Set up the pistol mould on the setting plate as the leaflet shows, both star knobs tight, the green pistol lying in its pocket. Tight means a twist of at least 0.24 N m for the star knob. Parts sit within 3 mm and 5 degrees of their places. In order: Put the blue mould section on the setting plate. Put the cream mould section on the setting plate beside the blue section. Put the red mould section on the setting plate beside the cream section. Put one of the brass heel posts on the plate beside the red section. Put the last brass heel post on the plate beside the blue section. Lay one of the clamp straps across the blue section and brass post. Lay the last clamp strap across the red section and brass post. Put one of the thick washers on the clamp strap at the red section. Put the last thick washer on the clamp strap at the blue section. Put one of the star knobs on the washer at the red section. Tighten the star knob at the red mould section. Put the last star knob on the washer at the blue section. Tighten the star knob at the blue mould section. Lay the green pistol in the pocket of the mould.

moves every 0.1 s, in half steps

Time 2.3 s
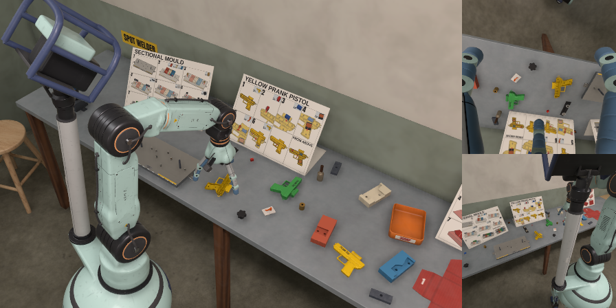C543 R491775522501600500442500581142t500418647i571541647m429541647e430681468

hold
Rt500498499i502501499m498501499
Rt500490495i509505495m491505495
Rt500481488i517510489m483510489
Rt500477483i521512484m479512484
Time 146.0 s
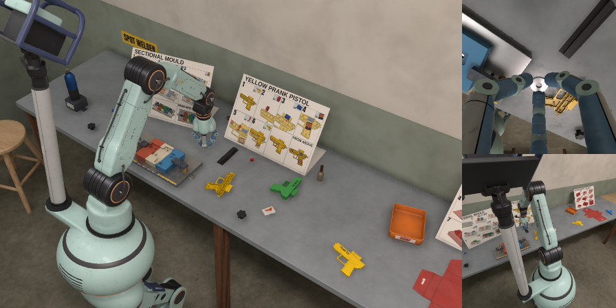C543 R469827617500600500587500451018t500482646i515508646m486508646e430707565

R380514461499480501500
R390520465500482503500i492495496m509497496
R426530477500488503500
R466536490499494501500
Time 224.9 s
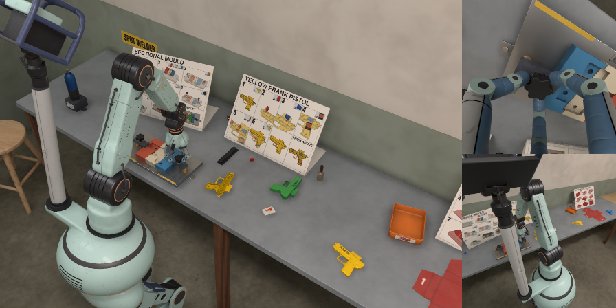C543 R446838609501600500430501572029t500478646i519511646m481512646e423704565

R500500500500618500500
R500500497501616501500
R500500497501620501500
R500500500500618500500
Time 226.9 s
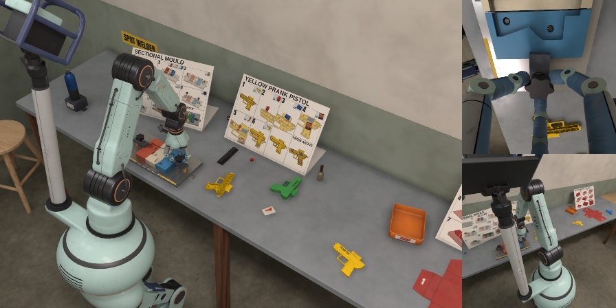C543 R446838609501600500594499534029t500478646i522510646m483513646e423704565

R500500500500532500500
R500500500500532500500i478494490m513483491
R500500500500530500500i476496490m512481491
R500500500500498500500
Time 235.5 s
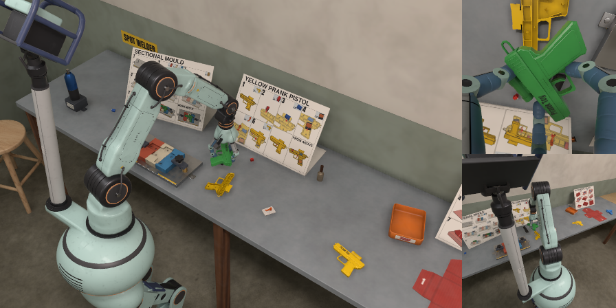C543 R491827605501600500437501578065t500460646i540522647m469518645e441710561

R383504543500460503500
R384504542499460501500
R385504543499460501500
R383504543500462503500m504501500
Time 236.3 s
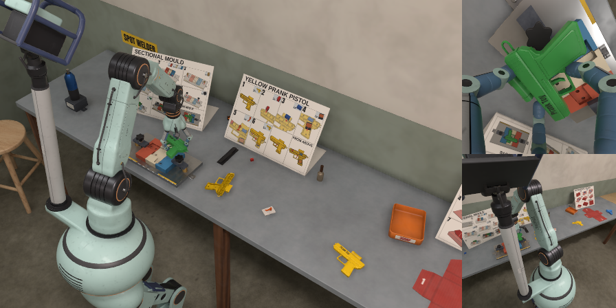C543 R439829624501600500404501527065t500460646i540522647m468518646e420704566

R394516540500464503500
R431528526500476503500
R469536512501490501500
R492526503
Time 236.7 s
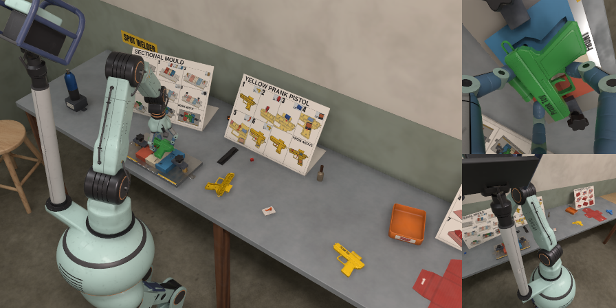C543 R426835629501600500401501512065t500460646i540522647m468518646e415707573

hold
hold
R500500500
R500502500
R501512501499500501500
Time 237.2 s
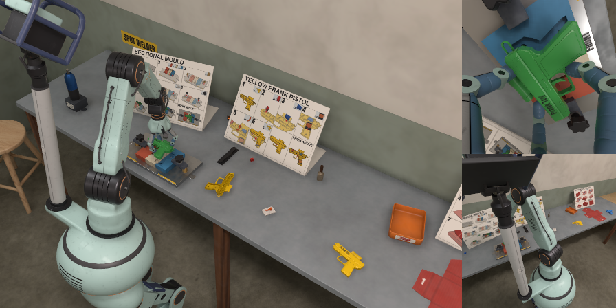C543 R426836629501600500401501512065t500460646i540522647m468518646e415707573

R503522500499502501500
R503526500499502501500
R501524501499502501500
R500514500
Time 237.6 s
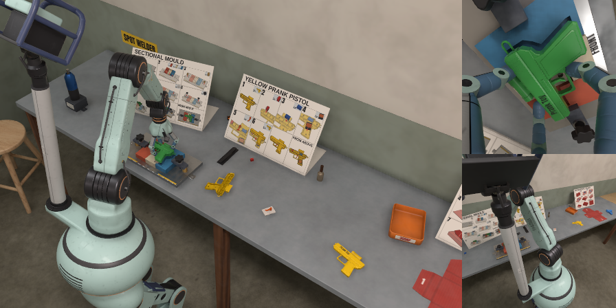C543 R427841629499600499401499513065t500460646i540522647m468518646e417710577

hold
hold
hold
R500502500i486491497
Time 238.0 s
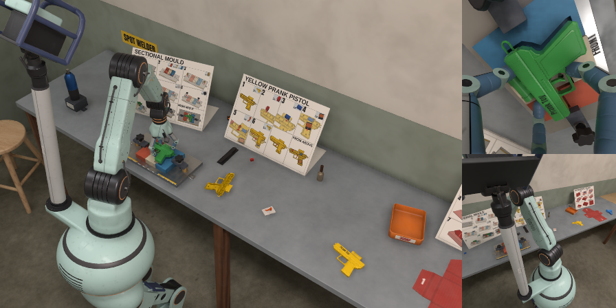C543 R427842629499600499401499514065t500460646i540522647m468518646e417710577

R500504500
R500506500
R500508500
R500510500
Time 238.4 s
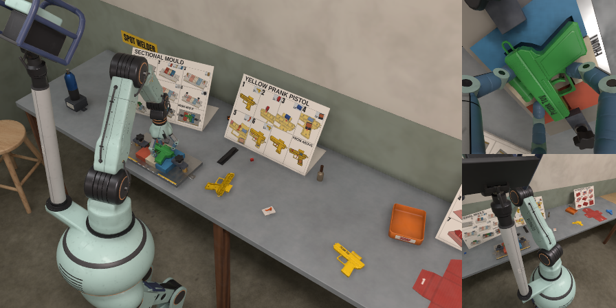C543 R426843629499600499401499514065t500460646i539523647m468518646e417711578

hold
R500500500
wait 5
Rt501505499i488490497
Rt500502500i494495499m502501500
Rt500499500i500501500m499500500
Rt500498500i502501500m498501500
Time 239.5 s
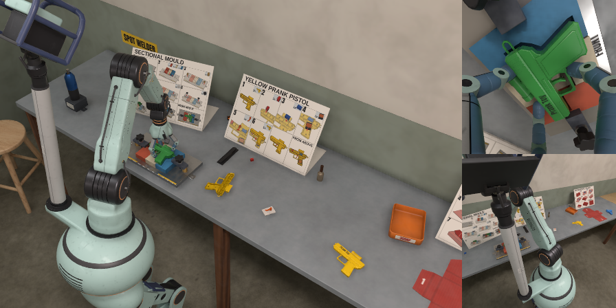C543 R426843629499600499401499514067t500460646i541524647m467518646e417711578

Rt500496500i503502500m496503500
Rt500487500i510505500m487509500
Rt500484500i510505500m484510500
Rt500490500i504502500m484510500
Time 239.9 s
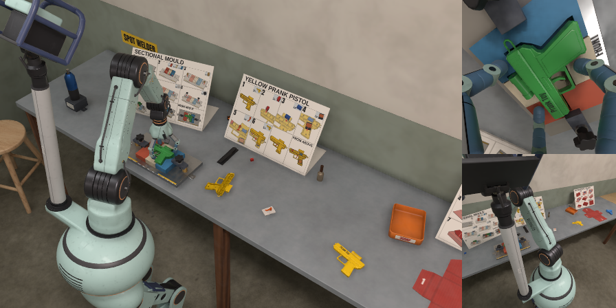C543 R427843629499600499401499514093t500446646i550529647m455526646e417711578

Rt500498500i498499500m488507500
hold
Rm497502500
Rm500500501
Rm502499500
Rt500497500i503502500m500500501
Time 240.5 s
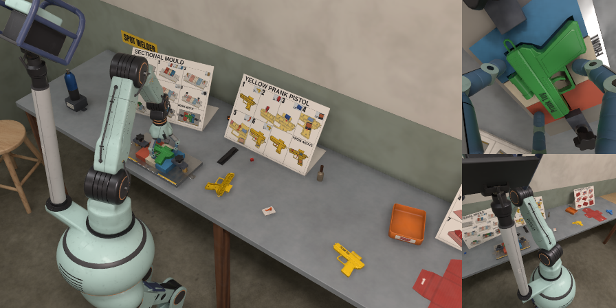C543 R427843629499600499401499514097t500446646i547527647m447531646e417711578

R500484500t500484500i514508499m489506499
R500460500t500473500i523513499m476514497
R499434499t500467494i530517493m473516492
R500414497t500467485i532518484m472516484
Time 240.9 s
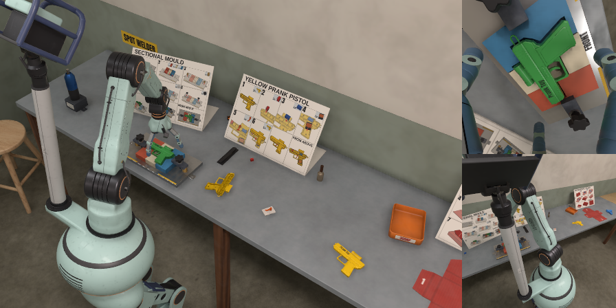C543 R426832629499600499401499514142t500413644i574543644m422545642e416707573

R502406483t500473482i526515483m478512485
R503412462t500485488m486508489
R505422442
R506436426t500494494
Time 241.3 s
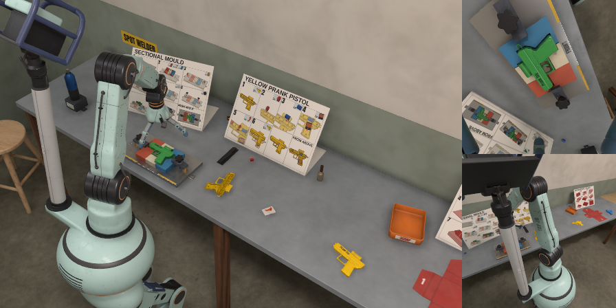C543 R427815621500600500401500514142t500394630i595555630m405555629e412697556

R506442421t500497497
R506444421
R505452431
R505466447
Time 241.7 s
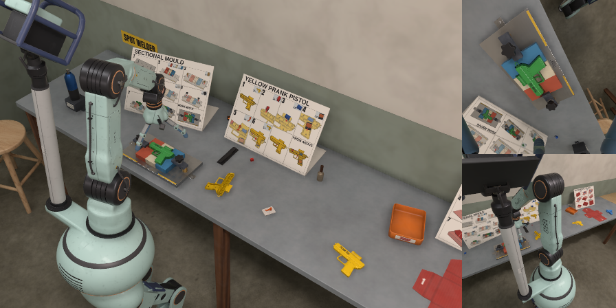C543 R428802603499600500401499514142t500391627i595555629m405555629e408691537

R505480469
R501492487
hold
hold
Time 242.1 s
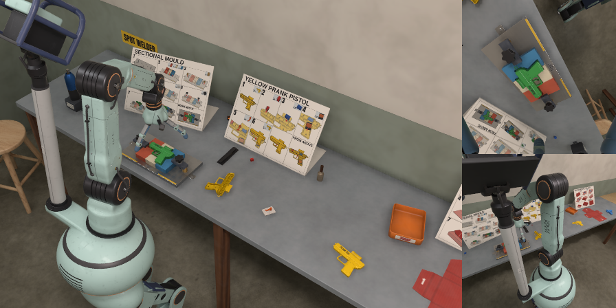C543 R429801600499600499401499514142t500391627i595555629m405555629e406690532

hold
hold
hold
hold
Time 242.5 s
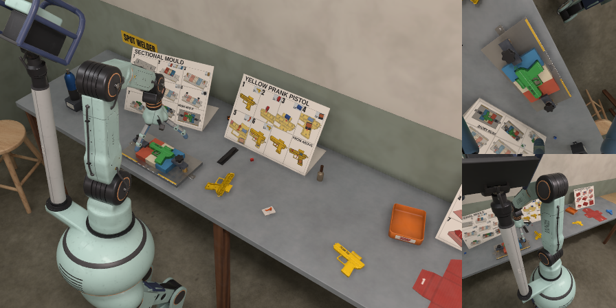C543 R429801600499600499401500514142t500391627i595555629m405555629e406690532

hold
hold
hold
hold
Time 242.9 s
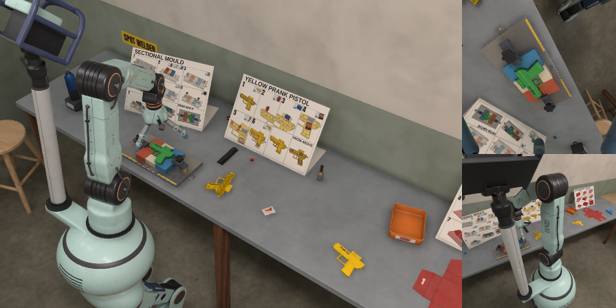C543 R429801600499600499401500514142t500391627i595555629m405555629e406690532

done
